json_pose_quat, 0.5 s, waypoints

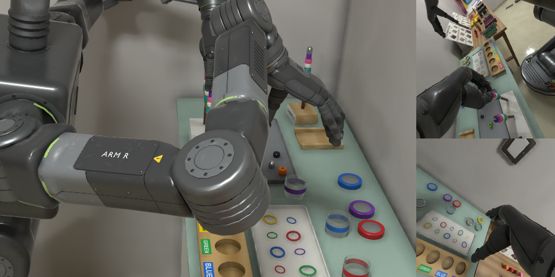R 471 -98 1054, 0 0 -100, 100 0 0, 96, tips 15 -12 123, 21 106 124, 4 106 125, -13 107 122, -28 104 102. L 367 290 964, 0 0 -100, -14 99 0, 5, tips 16 -36 124, 24 -55 125, 6 -58 125, -10 -40 60, -21 -39 55. Base. Camera 235 -1071 1584, 8 87 -48, 100 -7 4
{"right": {"position": [0.471, -0.098, 1.054], "rotation": [0.000, 0.707, 0.707, -0.001], "gripper": 0.096, "thumb": [0.015, -0.012, 0.123], "index": [0.021, 0.106, 0.124], "middle": [0.004, 0.106, 0.125], "ring": [-0.013, 0.107, 0.122], "little": [-0.028, 0.104, 0.102]}, "left": {"position": [0.367, 0.290, 0.964], "rotation": [0.001, -0.072, 0.997, 0.000], "gripper": 0.005, "thumb": [0.016, -0.036, 0.124], "index": [0.024, -0.055, 0.125], "middle": [0.006, -0.058, 0.125], "ring": [-0.010, -0.040, 0.060], "little": [-0.021, -0.039, 0.055]}, "base": [0.000, 0.000, 0.000]}

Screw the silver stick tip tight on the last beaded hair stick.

{"left": {"rotation": [0.000, 0.029, 1.000, -0.002], "gripper": 0.008, "thumb": [0.016, -0.034, 0.124], "index": [0.024, -0.057, 0.125], "middle": [0.006, -0.060, 0.125], "ring": [-0.010, -0.040, 0.059]}}
